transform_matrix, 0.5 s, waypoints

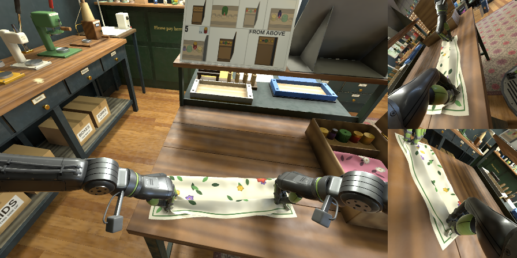R 385 -250 17, 3 1 -100, 81 59 2, 0, tips 14 46 123, 22 50 125, 2 49 126, -13 47 122, -27 49 109. L 363 99 20, 4 -8 -100, -30 95 -9, 0, tips 13 -55 120, 21 -47 124, 1 -56 128, -13 -47 122, -28 -49 109. Base. Head 0 40. Camera 106 25 537, 76 -1 -64, 0 -100 2
right matrix: -0.586 0.810 0.026 0.385 0.810 0.586 0.005 -0.250 -0.011 0.024 -1.000 0.017; gripper: 0.000; thumb: 0.014 0.046 0.123; index: 0.022 0.050 0.125; middle: 0.002 0.049 0.126; ring: -0.013 0.047 0.122; little: -0.027 0.049 0.109
left matrix: -0.953 -0.301 0.040 0.363 -0.304 0.949 -0.085 0.099 -0.012 -0.093 -0.996 0.020; gripper: 0.000; thumb: 0.013 -0.055 0.120; index: 0.021 -0.047 0.124; middle: 0.001 -0.056 0.128; ring: -0.013 -0.047 0.122; little: -0.028 -0.049 0.109
base: 0.000 0.000 0.000
head: -0.001 0.699

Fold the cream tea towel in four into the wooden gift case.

right matrix: -0.586 0.810 0.026 0.383 0.811 0.586 0.005 -0.252 -0.011 0.024 -1.000 0.017; gripper: 0.019; thumb: 0.015 0.028 0.125; index: 0.022 0.068 0.127; middle: 0.004 0.063 0.125; ring: -0.013 0.065 0.122; little: -0.028 0.068 0.109
left matrix: -0.953 -0.302 0.039 0.362 -0.304 0.949 -0.085 0.102 -0.012 -0.093 -0.996 0.019; gripper: 0.034; thumb: 0.015 -0.022 0.125; index: 0.022 -0.076 0.127; middle: 0.003 -0.073 0.126; ring: -0.013 -0.070 0.122; little: -0.029 -0.075 0.110
